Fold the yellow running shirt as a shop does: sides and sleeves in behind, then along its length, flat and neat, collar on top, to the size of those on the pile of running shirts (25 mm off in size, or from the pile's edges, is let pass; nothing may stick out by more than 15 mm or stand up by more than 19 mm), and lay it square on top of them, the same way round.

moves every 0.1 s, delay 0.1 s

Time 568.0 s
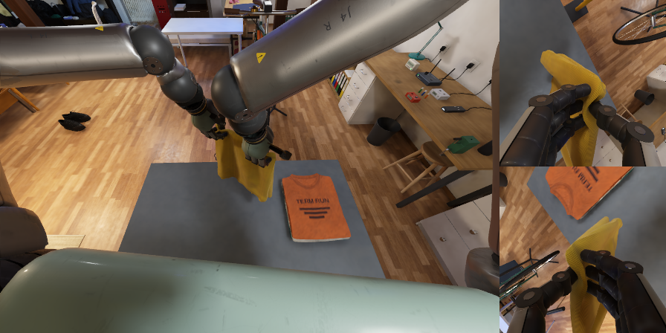C555 R512607336521591535451541423005t500487645i523506646m500510647r477507646e556499298 L474608359521591535549459577004t500516644i523501645m500494646r477502646e393528305 E505555

R507496518507490498500e507503502 L501496503507490497500
R507496519507490498500e508504503 L501496503507490497500
R507496519507490497500 L501496503507490498500
R507496519507490498500 L502496503507490498500
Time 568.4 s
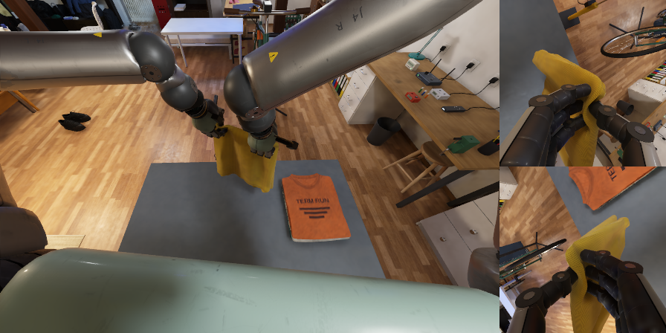C555 R516606346518586547467550420005t500487645i523506646m500510647r477507646e560498298 L473606362518586548533449579004t500516644i523501645m500494646r477502646e393528305 E505555

R507496518507490498500 L502496503506490498500
R508496518507490498500 L501496503506490498500
R507496518507490498500 L501496503507490497500
R507497518506490498500 L501496503507490497500
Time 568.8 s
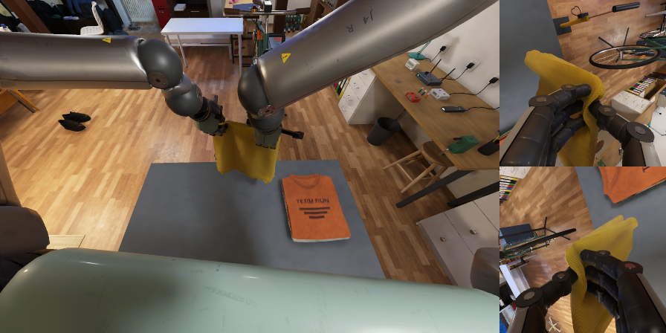C555 R518604354513581557479558422005t500487645i523506646m500510647r477507646e563499298 L473605364513581557521442578003t500516644i523501645m500494646r477502646e395528307 E505555

R506497517506490498500 L501496503506491498500
R506497514505492498500 L502497502505492499500
R505497510504495499500 L502497501504494499500
R503498505503497500500
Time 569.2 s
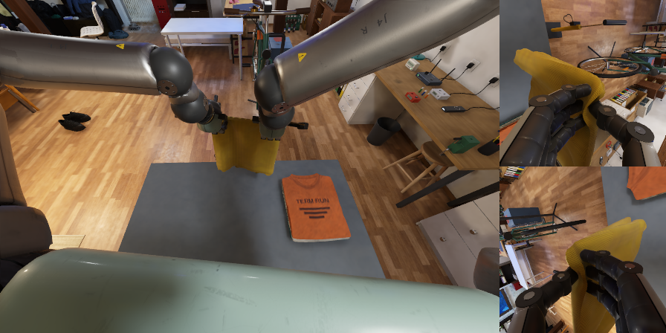C555 R520603362508576565492565425005t500487645i523506646m500510647r477507646e567499298 L473604366507575565509434575003t500516644i523501645m500494646r477502646e400527309 E505555

R501498500e500499500
hold
hold
hold
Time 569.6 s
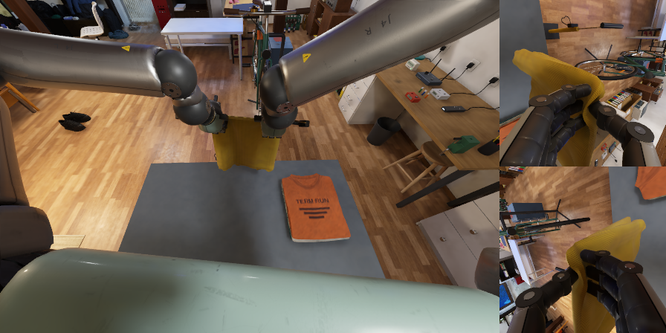C555 R520603364506574567494567426005t500487645i523506646m500510647r477507646e568499298 L473604366506574567507433574003t500516644i523501645m500494646r477502646e400527310 E505555

L501499499
R502500498
R503500498
hold
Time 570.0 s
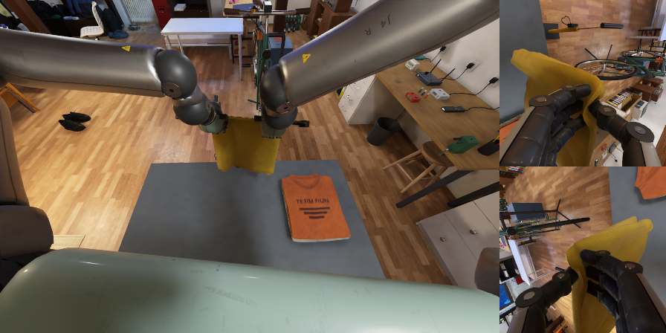C555 R520603364506574567494567426005t500487645i523506646m500510647r477507646e568499298 L473604366506574567507433574003t500516644i523501645m500494646r477502646e400527310 E505555

hold
hold
B497499501
B488495504
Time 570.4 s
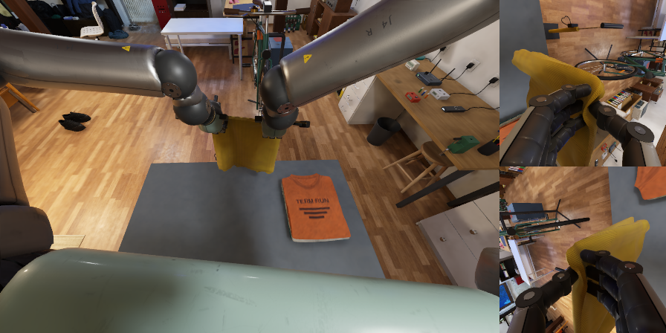C555 R520603364506574567494567426005t500487645i523506646m500510647r477507646e568499298 L473604366506574567507433574003t500516644i523501645m500494646r477502646e400527310 E505555

B476489509
B464484514
B455480517
B449476520
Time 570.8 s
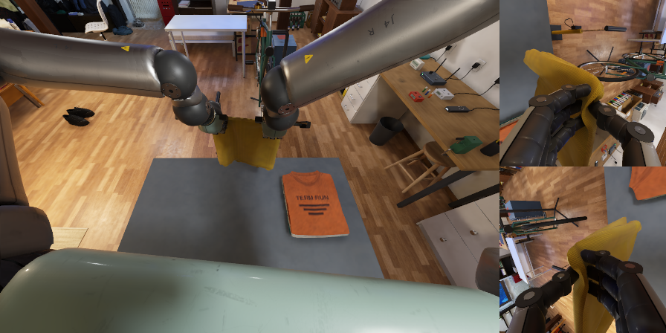C556 R521604362506575566494567426005t500487645i523506646m500510647r477507646e569499294 L474604364506575566507434574003t500516644i523501645m500494646r477502646e401526307 E505555

B445474522
B446475521
B448477520
B454479518
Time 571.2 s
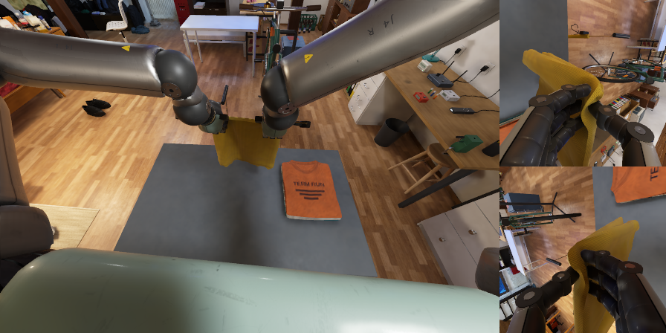C555 R521603364506574567494567426005t500487645i523506646m500510647r477507646e568499299 L473603366506574567507433574003t500516644i523501645m500494646r477502646e401527311 E505555

B462483515
B473488511
B486494506
hold
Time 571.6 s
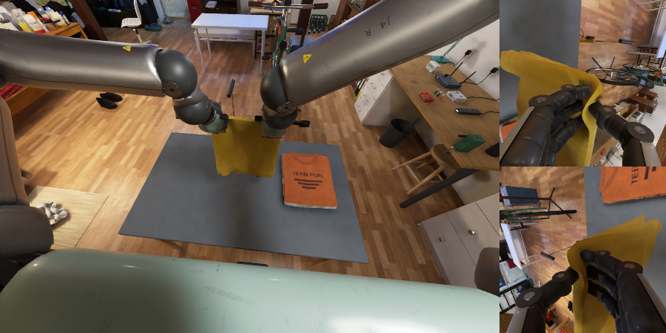C555 R520603365506574567494567426005t500487645i523506646m500510647r477507646e568500300 L473603367506574567507433574003t500516644i523501645m500494646r477502646e400528312 E505555

hold
hold
hold
hold
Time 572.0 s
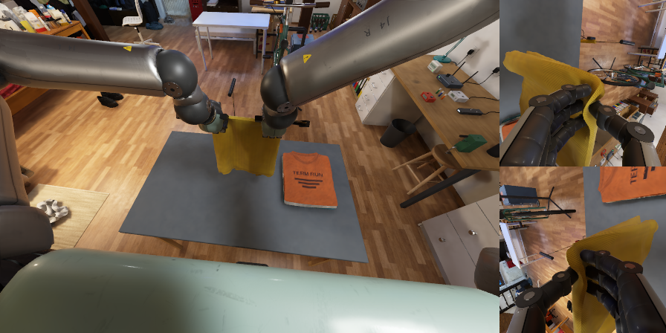C555 R521604364506574566494567426005t500487645i523506646m500510647r477507646e568500297 L473604367506575566507433574003t500516644i523501645m500494646r477502646e401527309 E505555

hold
hold
hold
hold
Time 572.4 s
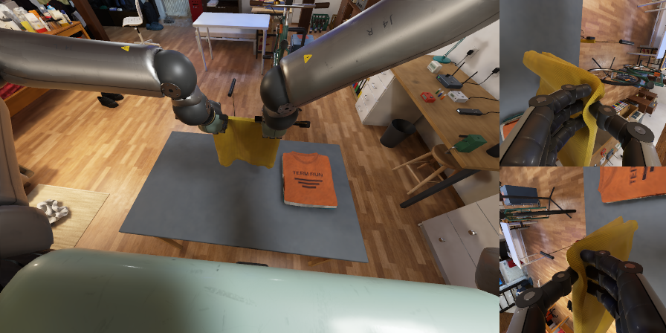C555 R520603364506574567494567426005t500487645i523506646m500510647r477507646e568499299 L473603366506574567507433574003t500516644i523501645m500494646r477502646e400527311 E505555

hold
hold
hold
hold
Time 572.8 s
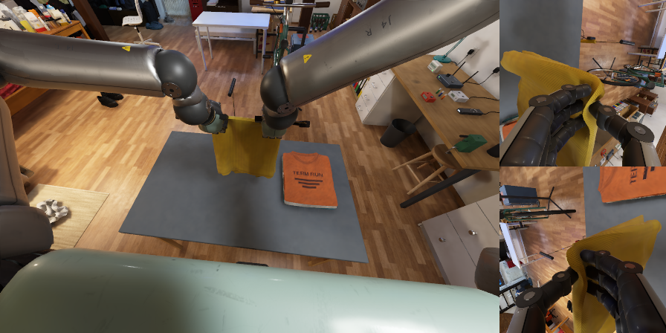C555 R521604364506574567494567426005t500487645i523506646m500510647r477507646e568499297 L473604366506574566507433574003t500516644i523501645m500494646r477502646e401527309 E505555

hold
hold
hold
hold
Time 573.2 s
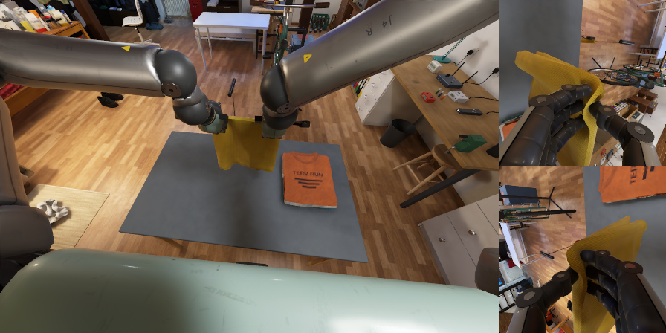C555 R520603364506574567494567426005t500487645i523506646m500510647r477507646e568499298 L473604366506574567507433574003t500516644i523501645m500494646r477502646e400527310 E505555

hold
hold
hold
hold
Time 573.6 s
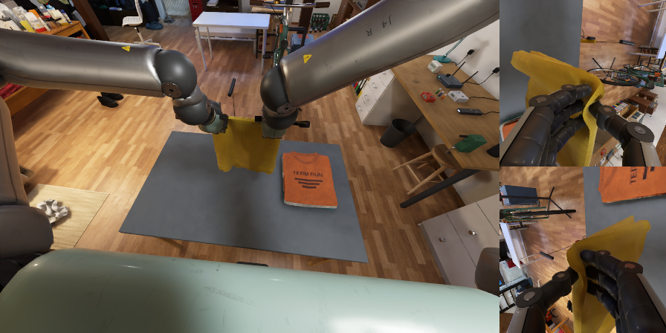C555 R520603364506574567494567426005t500487645i523506646m500510647r477507646e568499298 L473604366506574567507433574003t500516644i523501645m500494646r477502646e400527310 E505555

hold
hold
hold
hold
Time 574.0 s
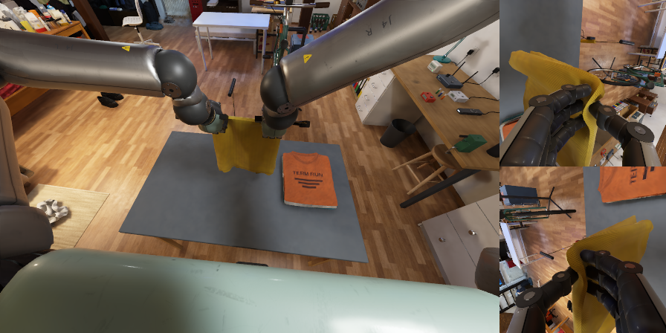C555 R520603364506574567494567426005t500487645i523506646m500510647r477507646e568499298 L473604366506574567507433574003t500516644i523501645m500494646r477502646e400527310 E505555

hold
hold
hold
hold
